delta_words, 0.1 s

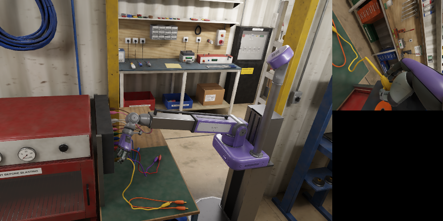R -190 867 1097, -48 86 -18, 31 -2 -95, 33, tips 15 24 122, 24 71 123, 7 73 122, -9 31 75, -18 31 67. Base. Camera 1157, 3 45 89, 100 -8 0

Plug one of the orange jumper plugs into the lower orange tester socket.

R right 18 up 12 away 5 cw 1 tipright 2 close 4t500503500i500498500m500497500r500501503l500502504 B500500500
